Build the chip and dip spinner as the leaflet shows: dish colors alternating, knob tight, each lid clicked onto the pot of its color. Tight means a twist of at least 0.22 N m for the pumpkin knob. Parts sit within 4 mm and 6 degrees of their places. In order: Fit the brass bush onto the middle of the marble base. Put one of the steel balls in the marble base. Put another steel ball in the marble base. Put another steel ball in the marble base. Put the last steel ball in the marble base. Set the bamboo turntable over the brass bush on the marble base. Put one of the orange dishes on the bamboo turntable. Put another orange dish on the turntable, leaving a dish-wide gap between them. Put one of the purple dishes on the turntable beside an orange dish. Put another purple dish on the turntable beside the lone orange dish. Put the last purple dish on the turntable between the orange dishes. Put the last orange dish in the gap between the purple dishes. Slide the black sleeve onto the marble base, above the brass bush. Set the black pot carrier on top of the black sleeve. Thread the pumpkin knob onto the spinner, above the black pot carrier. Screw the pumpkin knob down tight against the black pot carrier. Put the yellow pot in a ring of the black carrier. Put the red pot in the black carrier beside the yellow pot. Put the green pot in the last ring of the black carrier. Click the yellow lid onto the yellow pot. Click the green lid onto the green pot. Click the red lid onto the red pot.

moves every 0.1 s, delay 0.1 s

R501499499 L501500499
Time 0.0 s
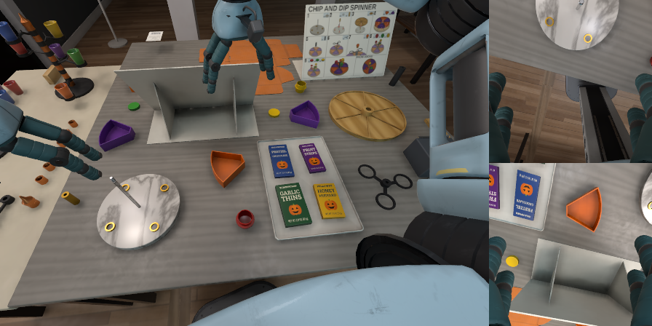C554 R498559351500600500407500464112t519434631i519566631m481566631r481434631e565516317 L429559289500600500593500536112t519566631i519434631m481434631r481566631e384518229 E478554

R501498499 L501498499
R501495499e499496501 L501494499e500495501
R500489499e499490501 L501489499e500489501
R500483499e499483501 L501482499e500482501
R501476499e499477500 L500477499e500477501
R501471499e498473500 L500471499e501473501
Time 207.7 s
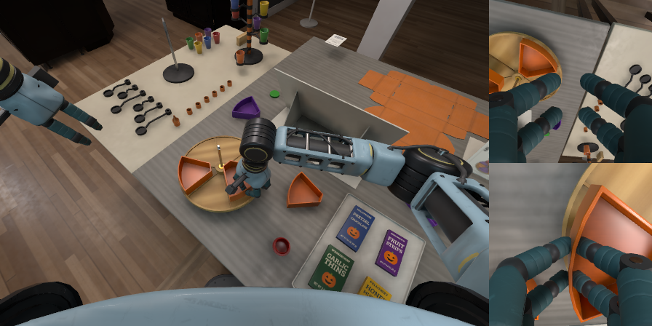C557 R506633317497600504426495567000t519496630i519509630m481506630r481493630e581579294 L418578323514596523413500550016t519516631i519484631m481484631r481516631e374546247 E500557

hold
hold
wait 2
R501498499 L503498498
R501497498
hold
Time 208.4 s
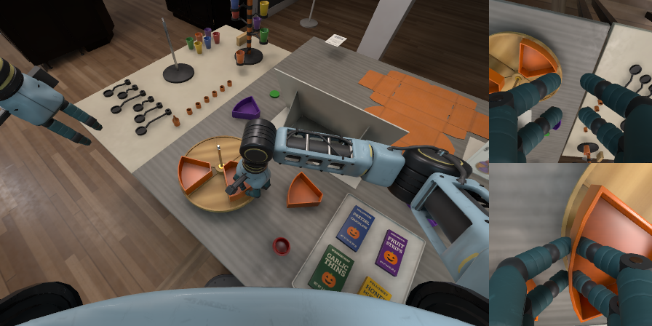C557 R506633317496600504426494567000t518496630i519509630m481506630r481493630e581579294 L418578323514596522413501550016t519516631i519484631m481484631r481516631e374546247 E500557

hold
R501499499
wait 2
R502509501499500501500
R502518502
R503528502
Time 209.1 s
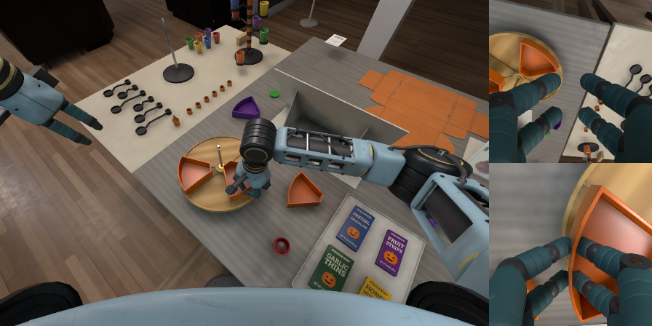C557 R506633317496600504426494567000t518496630i519509630m481506630r481493630e582579294 L418578323514596522413501550016t519516631i519484631m481484631r481516631e374546247 E500557

R502530501
R501526500500499500500
R501519499e497504499
R501511499
R501505499
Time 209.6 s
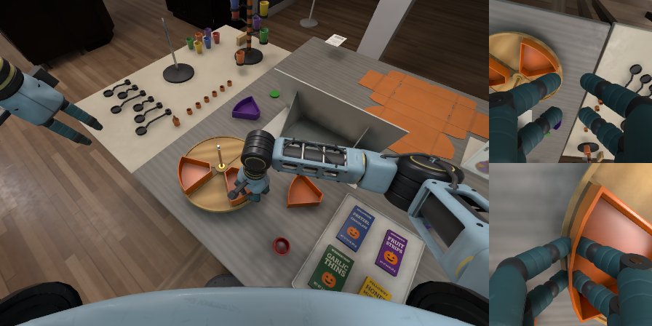C557 R506643318496600503426495567000t518496630i519509630m481506630r481493630e581583292 L418578323514596522413501550016t519516631i519484631m481484631r481516631e374546247 E500557

R501501499
hold
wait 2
Rt500514493i501476486m501473481r501522488
Rt500499500i500499500m500501500r500501500
Rt500498500i500502500m500502500r500498500
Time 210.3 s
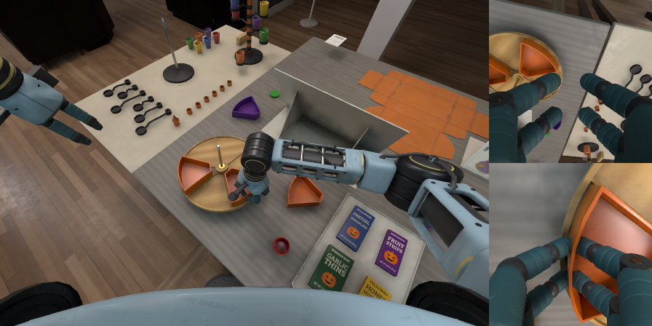C557 R506645318496600503426495567000t518496630i519509630m481506630r481493630e581582293 L418578323514596522413501550016t519516631i519484631m481484631r481516631e374546247 E500557

Rt500496500i500504500m500504500r500496500
Rt500488500i500510500m500510500r500489500
Rt500485500i500513500m500513500r500487500
R501500499t500489500i500508500m500510500r500491500
Ri500503500m500505500
